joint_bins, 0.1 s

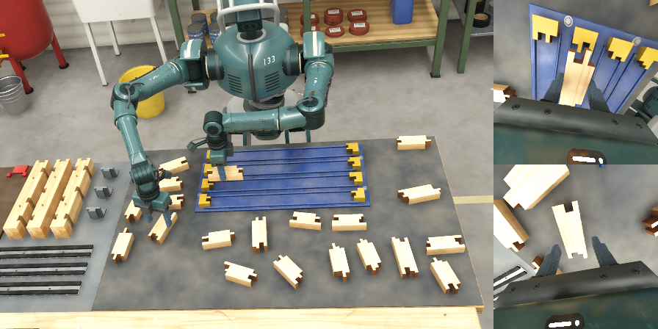R joints 105 35 -122 66 -69 74 -140, 582 -295 60, 1 0 -100, 28 96 1, 59. L joints 90 -2 -89 85 -89 91 -1, 390 -103 84, -1 0 -100, -100 -2 1, 43. Torso joints 362. Base. Camera 1688 226 1332, -72 -14 -68, -8 99 -12

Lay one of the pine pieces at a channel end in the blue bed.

128 128 128 128 128 128 128 138 127 128 127 128 127 127 128 78 128 128 128 128
